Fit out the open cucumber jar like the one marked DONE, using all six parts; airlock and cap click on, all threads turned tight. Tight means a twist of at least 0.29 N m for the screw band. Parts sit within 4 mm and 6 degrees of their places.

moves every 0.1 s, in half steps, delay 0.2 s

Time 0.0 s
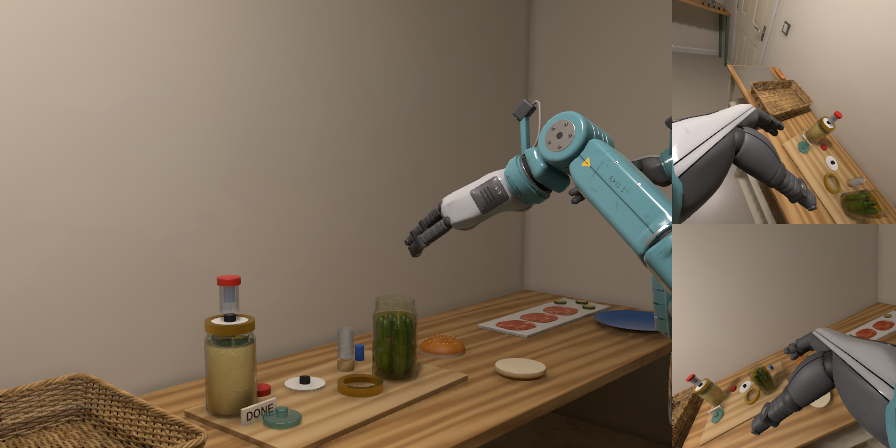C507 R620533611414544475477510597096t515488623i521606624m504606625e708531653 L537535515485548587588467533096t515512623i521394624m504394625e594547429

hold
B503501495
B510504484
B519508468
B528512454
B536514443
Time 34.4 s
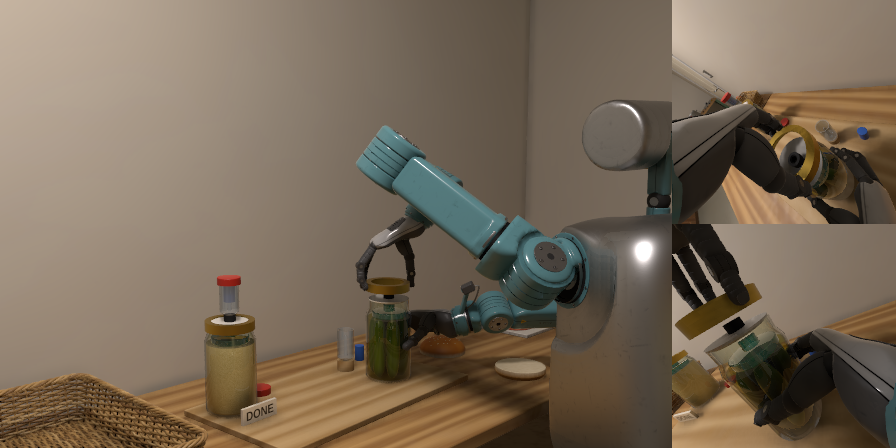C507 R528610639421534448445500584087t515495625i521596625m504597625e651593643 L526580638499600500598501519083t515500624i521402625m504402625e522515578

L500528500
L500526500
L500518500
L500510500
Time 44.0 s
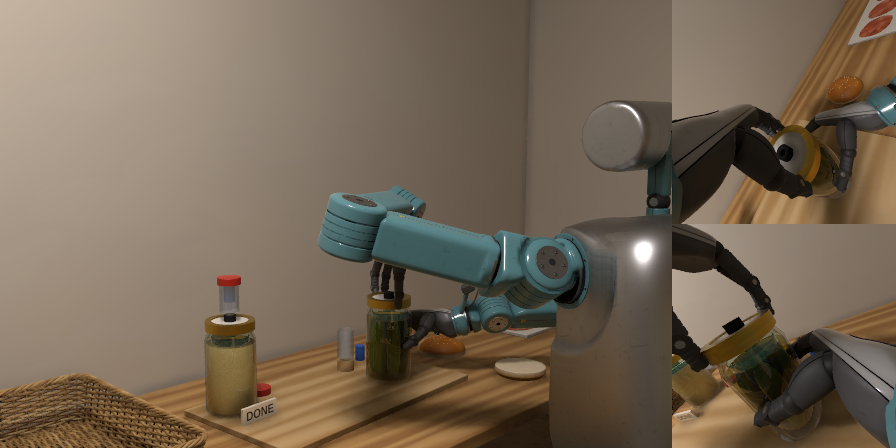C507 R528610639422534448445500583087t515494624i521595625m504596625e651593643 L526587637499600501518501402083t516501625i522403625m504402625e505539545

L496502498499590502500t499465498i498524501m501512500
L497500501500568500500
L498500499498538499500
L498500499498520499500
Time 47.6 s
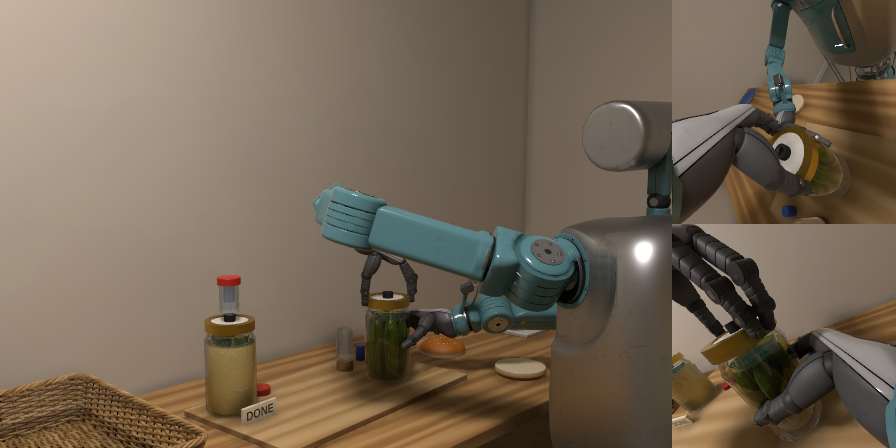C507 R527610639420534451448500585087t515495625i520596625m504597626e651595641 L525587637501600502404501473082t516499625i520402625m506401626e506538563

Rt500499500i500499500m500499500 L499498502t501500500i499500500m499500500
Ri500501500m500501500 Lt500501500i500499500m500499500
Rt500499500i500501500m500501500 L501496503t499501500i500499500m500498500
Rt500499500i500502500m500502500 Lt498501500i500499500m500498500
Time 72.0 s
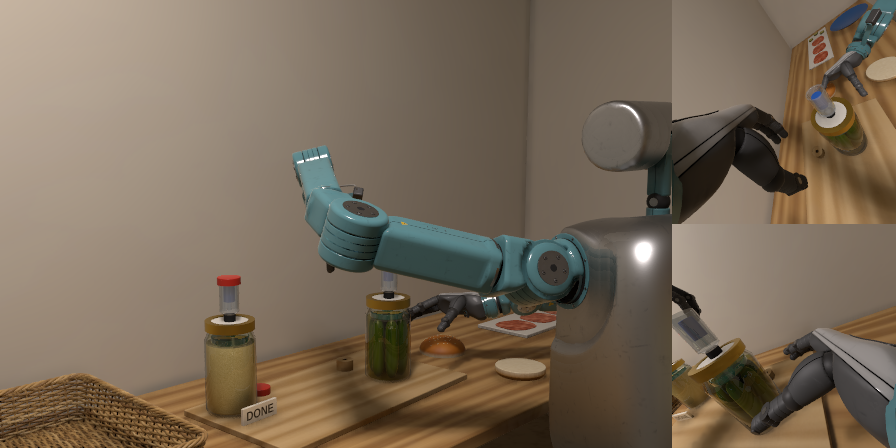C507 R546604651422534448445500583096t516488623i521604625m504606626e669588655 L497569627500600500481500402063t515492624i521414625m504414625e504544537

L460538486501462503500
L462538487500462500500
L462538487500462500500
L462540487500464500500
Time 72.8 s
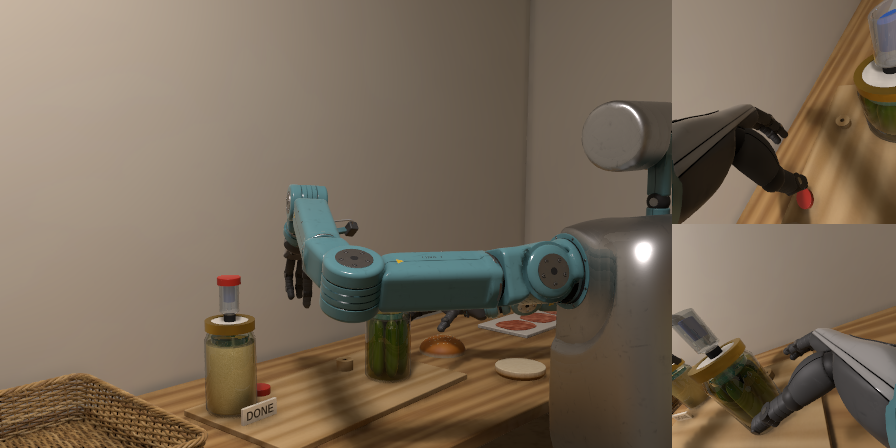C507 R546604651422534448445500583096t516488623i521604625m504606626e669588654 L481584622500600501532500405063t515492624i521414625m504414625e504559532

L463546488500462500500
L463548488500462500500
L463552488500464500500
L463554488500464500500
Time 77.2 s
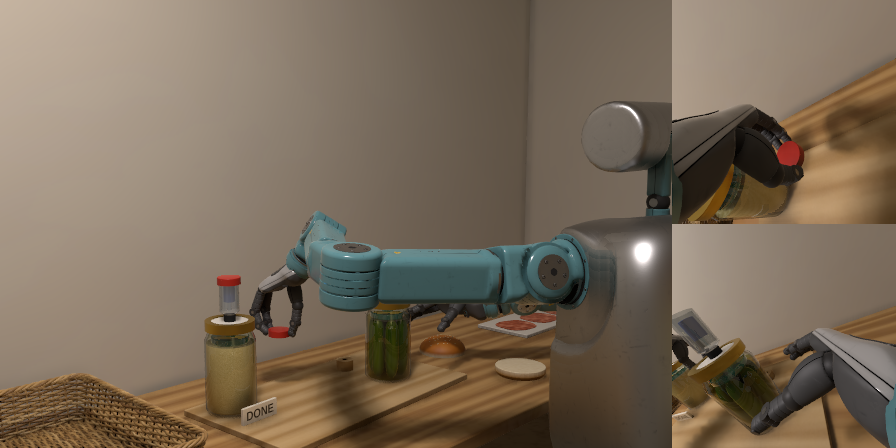C507 R545604651422534448445500583096t516488623i521604625m504606626e669588655 L475593620499600500589501455036t515480624i522429626m504429625e504553535

L578422528e511420530
L582428528e517420533
L584430529501498498500e522420536
L587434531e527422540
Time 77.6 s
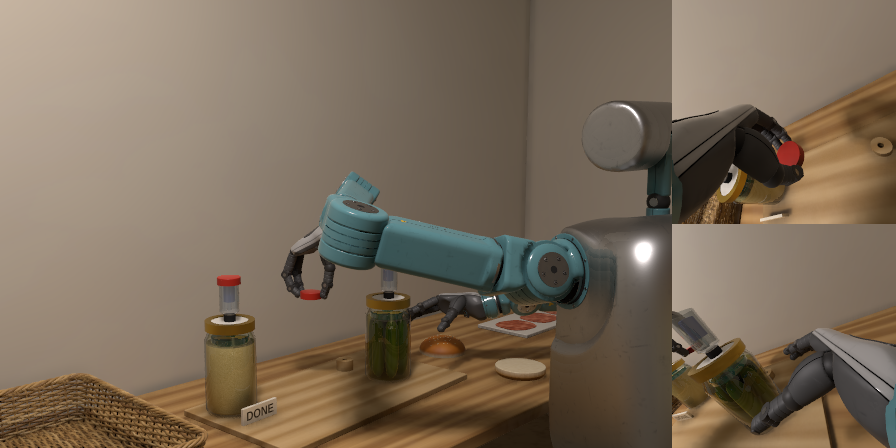C507 R545604651422534448445500583096t516488623i521604625m504606626e669588655 L491577625499600500589501455036t515480624i522429626m504429625e506536541

L589438532
L591444533
L595452535
L593462534
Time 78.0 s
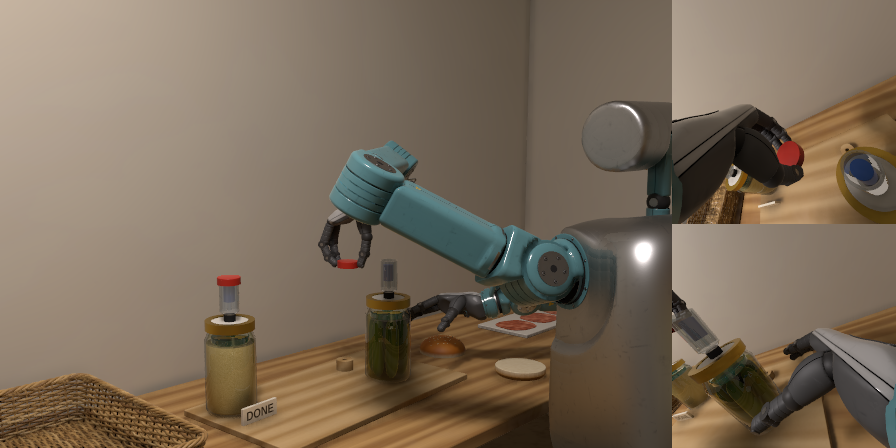C507 R545604651422534448445500583096t516488623i521604625m504606626e669588655 L507565631500600500590500456036t515480624i522429626m504429625e510524547

L572486525
L546506516
L521514508
L505512503
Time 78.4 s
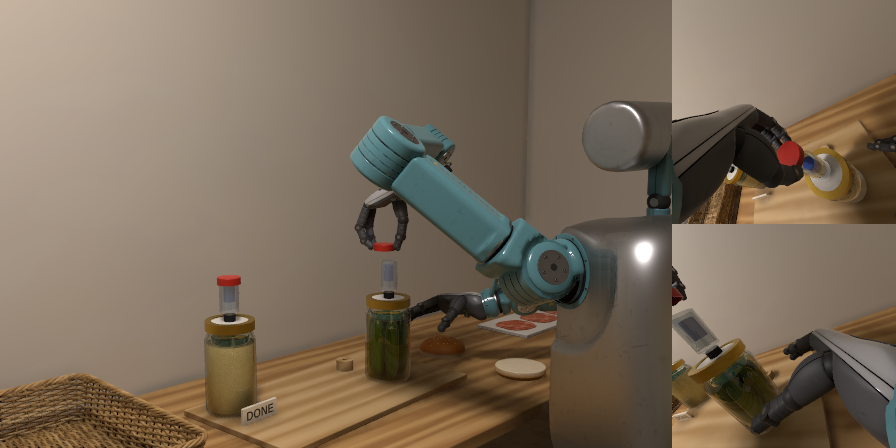C507 R546604651422534448445500583096t516488623i521604625m504606626e669588655 L525560638500600500590500456036t515480624i522429626m504429625e520511558

L500508500
hold
hold
hold
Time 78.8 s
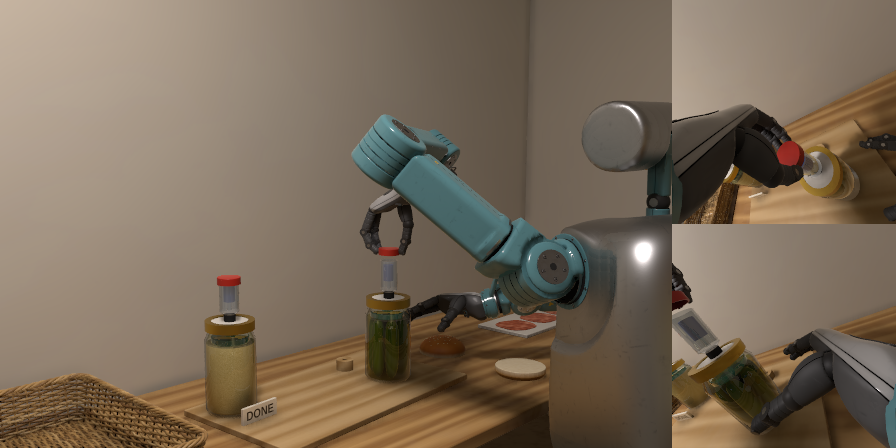C507 R545604651422534448445500583096t516488623i521604625m504606626e669588655 L526562638500600500590500455036t515480624i522429626m504429625e520511559

L498506499
L498512499
L498518499
L500520500
L501518498
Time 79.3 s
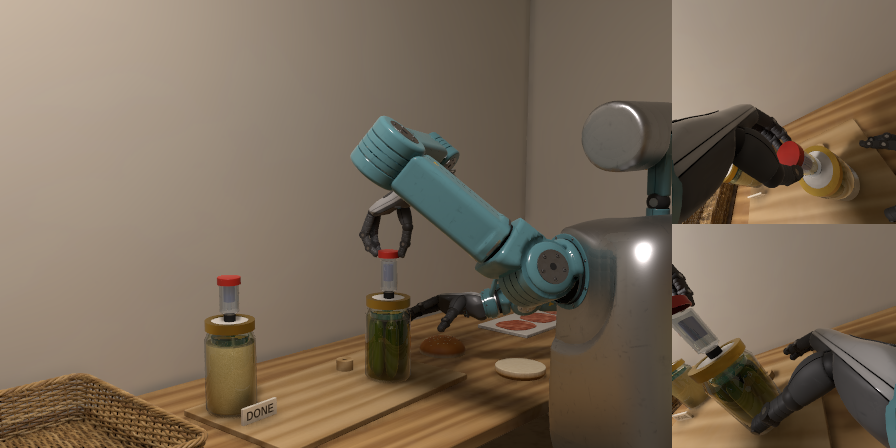C507 R545604651422534448445500583096t516488623i521604625m504606626e669588655 L526564638500600501590500455036t515480624i522429626m504429625e519511559

L500512500502500501500
L500506500
hold
hold
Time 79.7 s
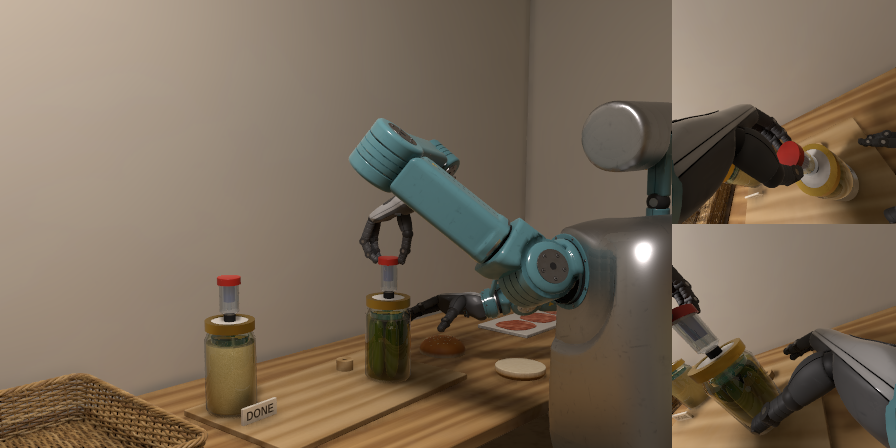C507 R546604651422534448445500583096t516488623i521604625m504606626e669588655 L526567638500600501590501455036t515480624i522429626m504429625e518512559

hold
Lt501494499i500504499m500502500
Lt500501500i500501500m500501500
Li500499500m500499500
Lt500501500i500498500m500498500
Lt500501500i500497500m500497500
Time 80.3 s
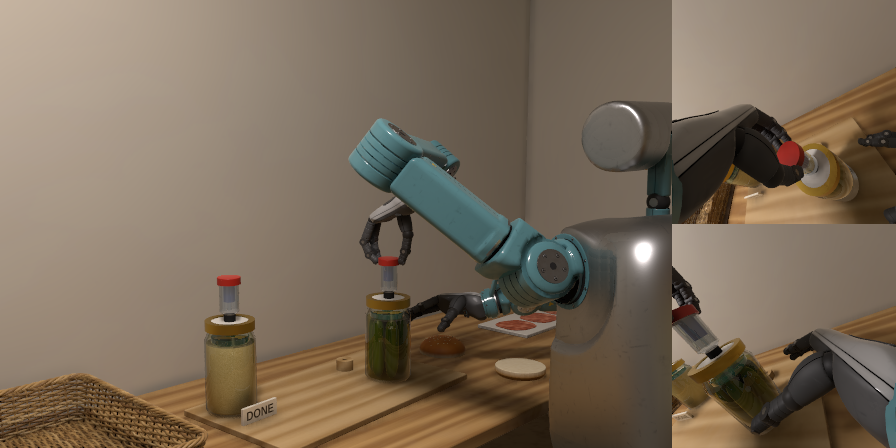C507 R546604651422534448445500583096t516488623i521604625m504606626e669588655 L526567638500600501590501455038t515482624i522429626m504429625e518512559

Lt500503500i500497500m500497500
Lt500506500i500492500m500493500
Lt500504500i500494500
hold
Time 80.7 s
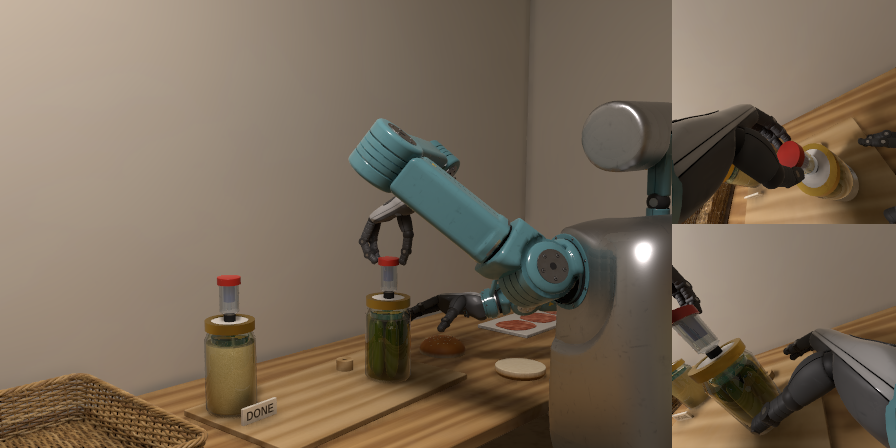C507 R546604651422534448445500583096t516488623i521604625m504606626e669588655 L526567638500600501590501455043t515483624i522425626m504425625e518512559

hold
L500494500
L497484501
L492476503i499500500e498502499
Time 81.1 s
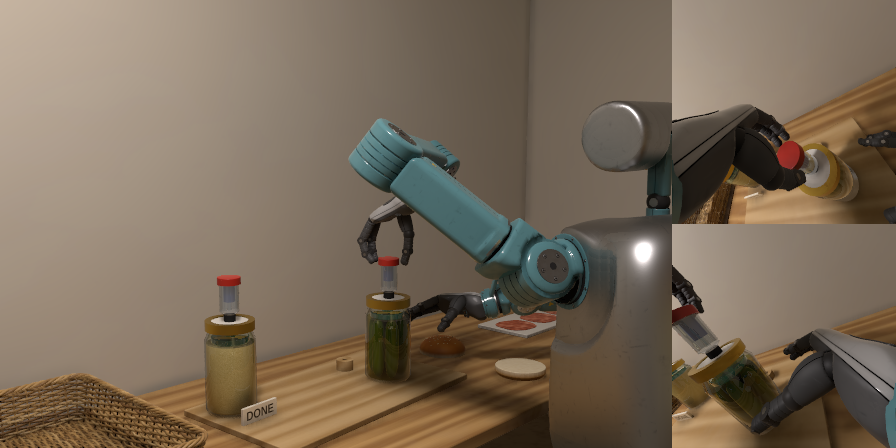C507 R545604651422534448445500583096t516488623i521604625m504606626e669588655 L526566638500600501590501455051t515487624i522420626m504420625e518512559

L480478508
L471486512
L468494515
L471500512
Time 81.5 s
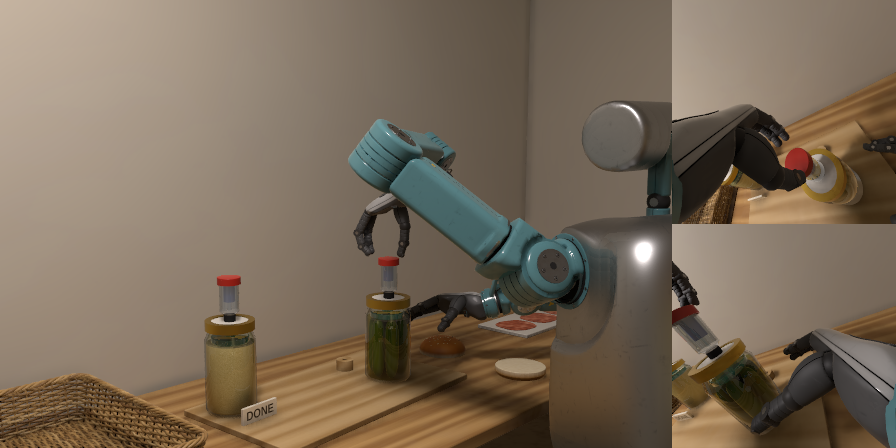C507 R546604651422534448445500583096t516488623i521604625m504606626e669588655 L523562639500600501590501455052t515487624i521420626m504420625e518512559

L479506510
L488510505
L495516502
L500522500
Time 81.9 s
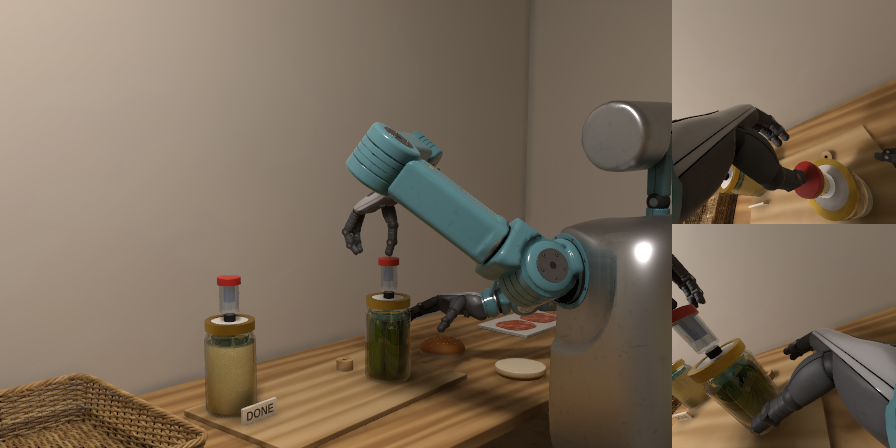C507 R545604651422534448445500583096t516488623i521604625m504606626e669588655 L518563641500600501590501455052t515487624i521420626m504420625e517514559

L501526498
L498532499
L497536501
L498536499
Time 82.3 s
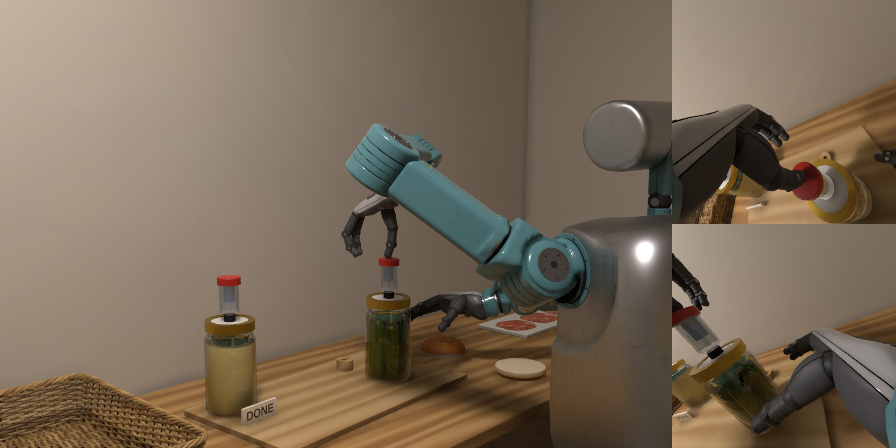C507 R546604650422534448445500583096t516488623i521604625m504606626e669588654 L518564641500600502589501455051t515486624i521420626m504420625e517514559

L496536498
L496530498
L496520498t502501502
L496506500
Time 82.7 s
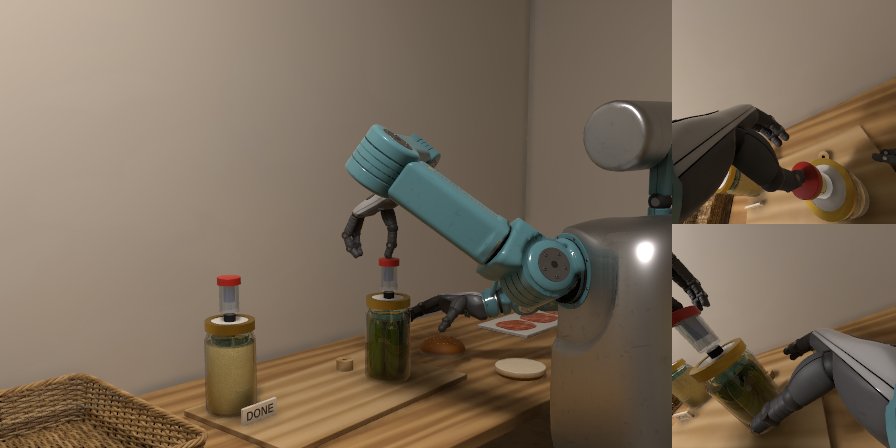C507 R546604650422534448445500583096t516488623i521604625m504606626e669588654 L518564641502600502589499455051t514486623i521420626m504420625e517515559

L497492501t501502502
L500488500
L501488498
Lt500499499
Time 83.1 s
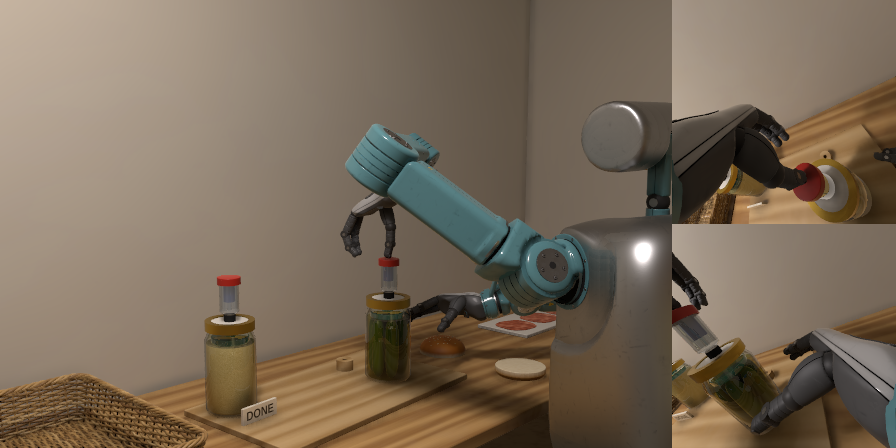C507 R545604651422534448445500583096t516488623i521604625m504606626e669588655 L517563642501600501589499455052t516487625i521420626m504420625e517514559

hold
hold
L503482499t499503500i500497500m500497500
L507460490504500502500t499509500i500491500m500491500
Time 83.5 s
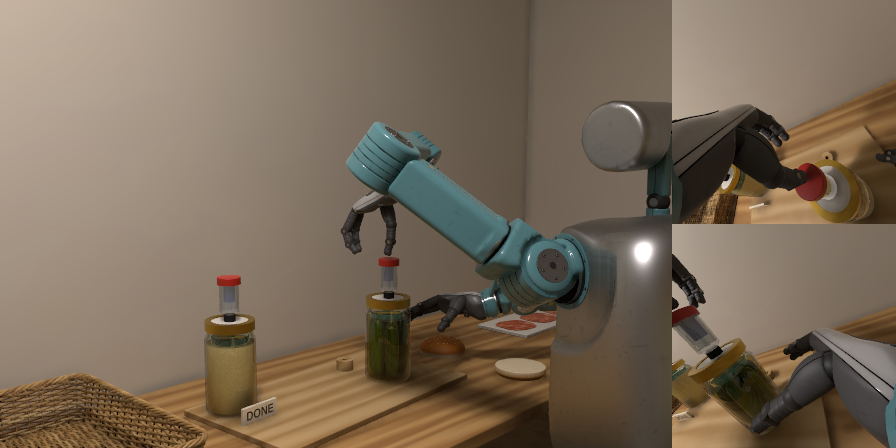C507 R545604651422534448445500583096t516488623i521604625m504606626e669588655 L517562641500600501590501455051t516487625i521420626m504420625e517513559

L522442466513500509500t500514500i500486500m500486500
L539438441523500516500
L550442424529500519500e495506426
R500500500 L552456419527500518500
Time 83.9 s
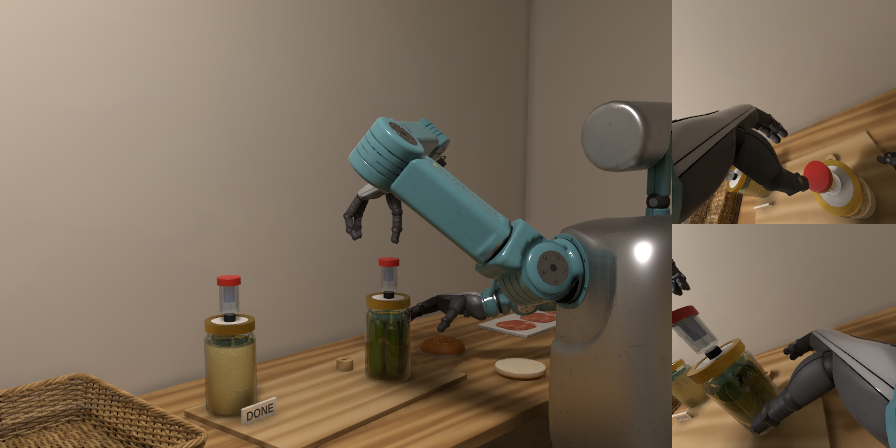C507 R545604651422534448445500583096t516488623i521604625m504606626e669588655 L520553637495600508589508456072t515496625i521409626m504410625e518512555

L543474432520500513500
L532488451513500509500
L518498473
L507500490
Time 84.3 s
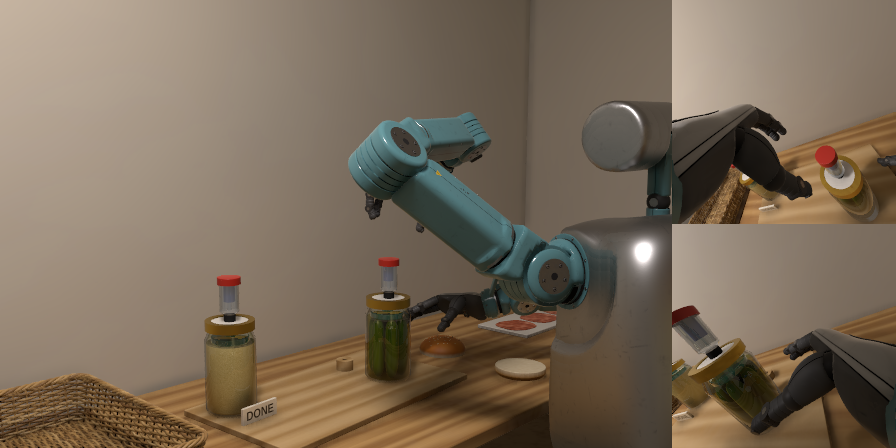C507 R546604651422534448445500583096t516488623i521604625m504606626e669588655 L530545623484595526587526459080t515501625i521406626m504406625e518513541

hold
L500500500
L501500498500500500500
hold
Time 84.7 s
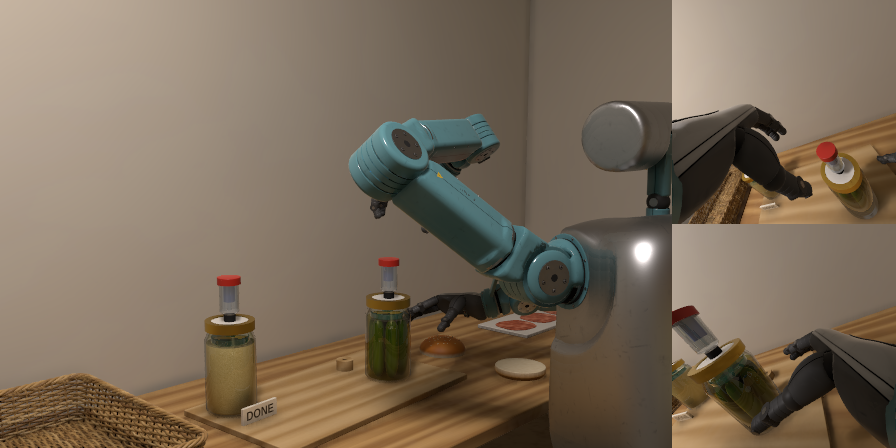C507 R545604651422534448445500583096t516488623i521604625m504606626e669588655 L531545620483595527587527459080t515501625i521406626m504406625e518514538

hold
hold
hold
hold
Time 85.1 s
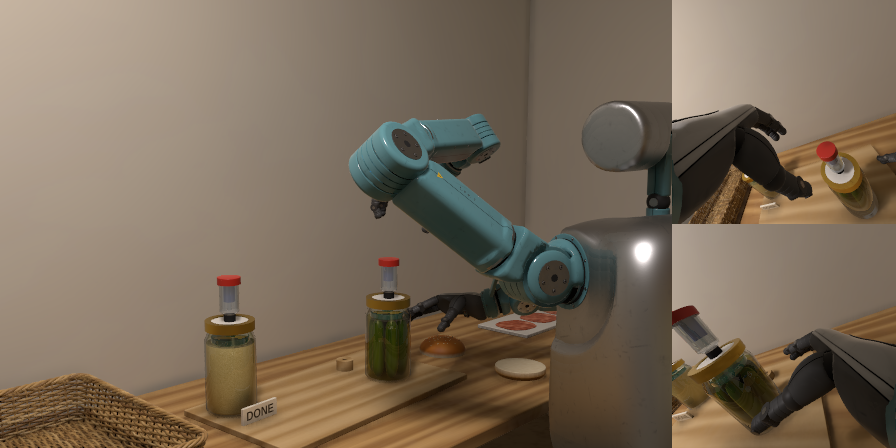C507 R545604651422534448445500583096t516488623i521604625m504606626e669588655 L531545620483595527587527459080t515501625i521406626m504406625e518514538

hold
hold
hold
hold
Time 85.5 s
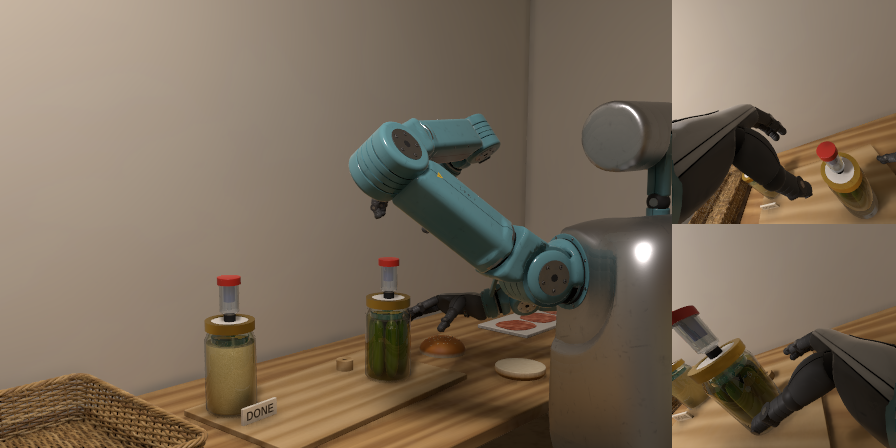C507 R545604651422534448445500583096t516488623i521604625m504606626e669588655 L531545620483595527587527459080t515501625i521406626m504406625e518514538

hold
hold
hold
hold
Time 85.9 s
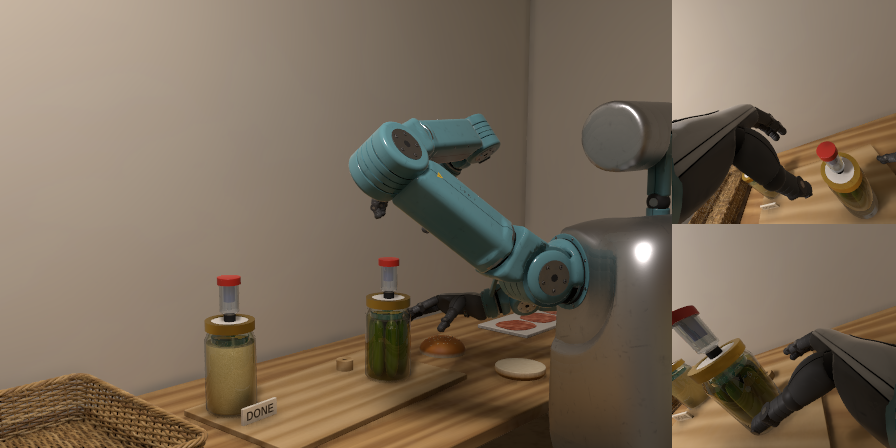C507 R545604651422534448445500583096t516488623i521604625m504606626e669588655 L531545620483595527587527459080t515501625i521406626m504406625e518514538

done
